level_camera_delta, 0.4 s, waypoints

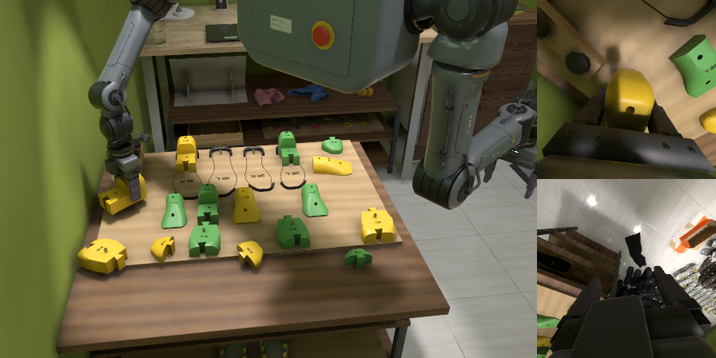R 602 730 1070, 0 100 0, 73 0 -68, 94. L -402 823 1185, 0 100 0, 68 0 -73, 65. Base. Camera 892, 0 55 83, 100 1 0

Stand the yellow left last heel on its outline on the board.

R500500500 L557449564500474499490 B500500500
